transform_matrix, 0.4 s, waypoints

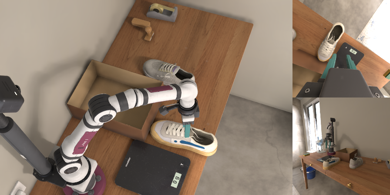R 275 -330 222, -11 -4 -99, -88 -46 11, 33. Camera -281 -496 1509, 43 24 -87, 38 -92 -7
matrix: 0.457 -0.883 -0.107 0.275 -0.890 -0.455 -0.041 -0.330 -0.012 0.115 -0.993 0.222; gripper: 0.033

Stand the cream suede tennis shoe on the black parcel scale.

matrix: 0.018 -0.987 -0.158 0.301 -1.000 -0.018 -0.002 -0.371 -0.001 0.158 -0.988 0.091
